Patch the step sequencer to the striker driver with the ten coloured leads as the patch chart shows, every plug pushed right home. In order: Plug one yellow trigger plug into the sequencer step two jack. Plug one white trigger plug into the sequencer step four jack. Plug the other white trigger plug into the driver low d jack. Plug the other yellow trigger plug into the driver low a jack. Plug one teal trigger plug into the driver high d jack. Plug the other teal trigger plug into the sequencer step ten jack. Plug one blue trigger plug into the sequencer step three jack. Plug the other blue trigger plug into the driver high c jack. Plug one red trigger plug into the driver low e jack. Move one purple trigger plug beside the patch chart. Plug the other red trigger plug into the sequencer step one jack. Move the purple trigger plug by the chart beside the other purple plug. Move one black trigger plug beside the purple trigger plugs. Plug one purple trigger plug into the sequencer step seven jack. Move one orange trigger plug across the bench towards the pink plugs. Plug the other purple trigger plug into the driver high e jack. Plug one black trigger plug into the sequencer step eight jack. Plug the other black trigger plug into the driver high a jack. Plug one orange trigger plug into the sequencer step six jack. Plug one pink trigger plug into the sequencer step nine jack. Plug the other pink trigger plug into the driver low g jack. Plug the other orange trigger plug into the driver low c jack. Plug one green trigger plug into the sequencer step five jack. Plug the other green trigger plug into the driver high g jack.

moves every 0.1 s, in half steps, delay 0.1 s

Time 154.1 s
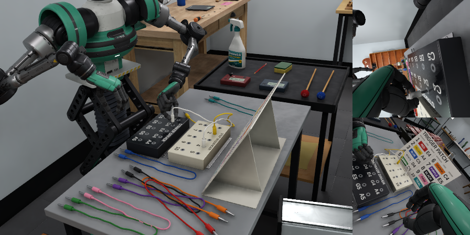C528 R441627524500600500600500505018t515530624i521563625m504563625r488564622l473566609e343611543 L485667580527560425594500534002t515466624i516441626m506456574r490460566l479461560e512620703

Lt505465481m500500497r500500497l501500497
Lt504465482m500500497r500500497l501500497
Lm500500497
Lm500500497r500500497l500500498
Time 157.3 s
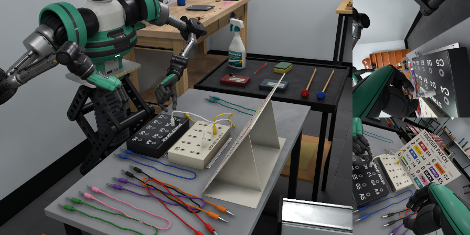C528 R441627524500600500600500505018t515530624i521563625m504563625r488564622l473566609e343611543 L483658586527562427594500534009t513469624i515436625m506455565r490459558l479460552e512617708

L535438530543504517500m500501506r500500503l500501502
L550466538554504519500m500499504r500500502l500500502
L559492544558504521500m500499504r500500502
L563510549561506521500r500500502
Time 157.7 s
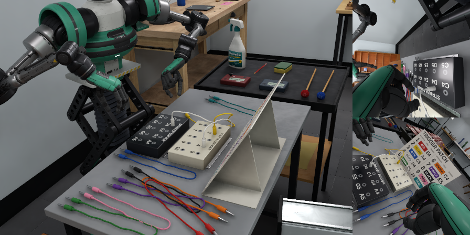C528 R441627524500600500600500505018t515530624i521563625m504563625r488564622l473566609e343611543 L491649594519584449595499533008t515469624i516436625m506456572r490460562l478461556e518608707

L563518549561506521500r500500502l501500502
L557532544556504518500m500500501r500500502
L548552535549504515500r500500502
L535578527540504512500l500500501
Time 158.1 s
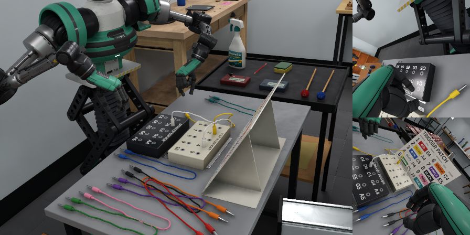C528 R441627524500600500600500505018t515530624i521563625m504563625r488564622l473566609e343611543 L502654605505599485596499529008t515469624i516436625m506456574r490460565l479461558e521606699

L525592519531502510500
L515580514522502507500
L508556509514502503500
L505528504507500500500
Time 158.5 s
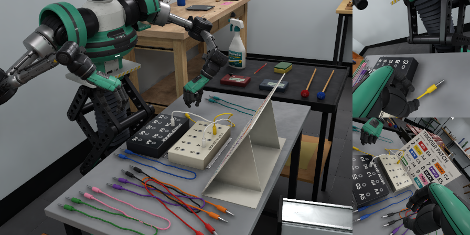C528 R441627524500600500600500505018t515530624i521563625m504563625r488564622l473566609e343611543 L507671610498600505596500527008t515469624i516436625m506456574r490460566l479461559e521611691

hold
L500500500
hold
L498502501
L490510510498496501500
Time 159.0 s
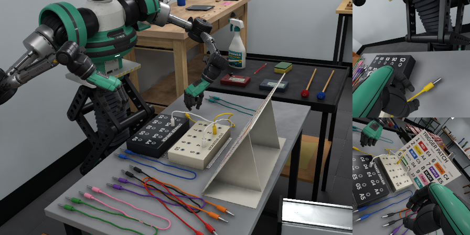C528 R441627524500600500600500505018t515530624i521563625m504563625r488564622l473566609e343611543 L507673610498600507596500527008t515469624i516436625m506456574r490460566l479461559e521613690

L478522517497494499500
L469532526497492499500
L466536528497490499500e492500537
L478536520
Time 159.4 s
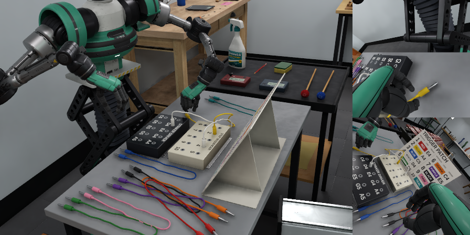C528 R441627524500600500600500505018t515530624i521563625m504563625r488564622l473566609e343611543 L502679615498600506594500533008t515469624i516436625m506456574r490460566l479461559e519613696

L490534510
L498526501498500501500
L499518498
hold
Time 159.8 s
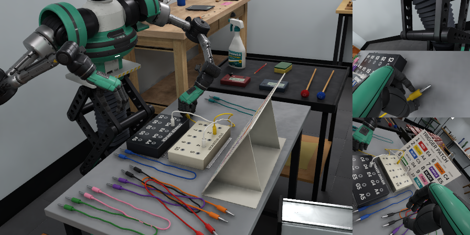C528 R441627524500600500600500505018t515530624i521563625m504563625r488564622l473566609e343611543 L500684616498600505594500534008t515469624i516437625m506456574r490460566l479461559e518615697

hold
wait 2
Lt500495500i500504500
hold
Li500505500
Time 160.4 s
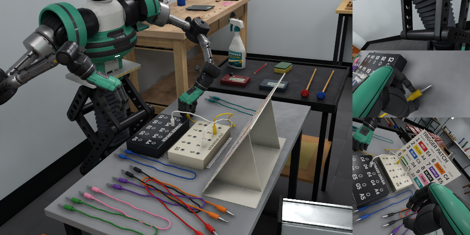C528 R441627524500600500600500505018t515530624i521563625m504563625r488564622l473566609e343611543 L500684616498600504594500534007t515469625i516438626m506456574r490460566l479461559e518615697

L501506502t500494500i501505500
Li500501500
Lt499497499i500502499
Lt500493497i501507497m500500499r500500499
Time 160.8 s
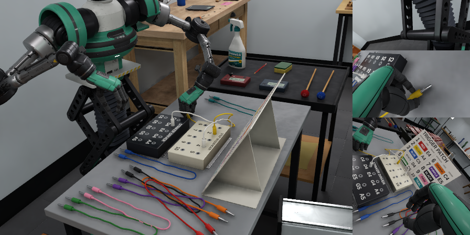C528 R441627524500600500600500505018t515530624i521563625m504563625r488564622l473566609e343611543 L501684615498600504594500534003t516467625i516441626m506456574r490460566l479461559e518615697

Lt500488496i502513496m500500497r500500497l500500497
L498506501t501484495i503515495l501500497
Li502513495m500500497r500500497
Lm500500497r500500497l501499498
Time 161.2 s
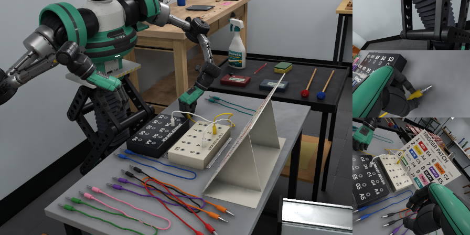C528 R441627524500600500600500505018t515530624i521563625m504563625r488564622l473566609e343611543 L501684616498600505594500534002t516467625i516443625m507456572r490460563l479461557e518615697

Lm500500497l501499498
Li502512496m500500497r500500497l500500498
Lm500500497r500500497l500500498
L498502501
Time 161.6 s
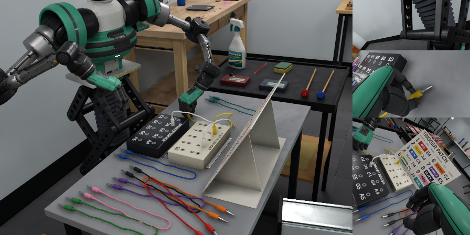C528 R441627524500600500600500505018t515530624i521563625m504563625r488564622l473566609e343611543 L501684616498600505594500534002t515467625i516443625m507456568r490460560l479460554e518615697

L498494501m500500497r500499497l500499498
L498486501501492502500
L501478502500480500500
L501482502500470500500m500499497r499499499l500499499
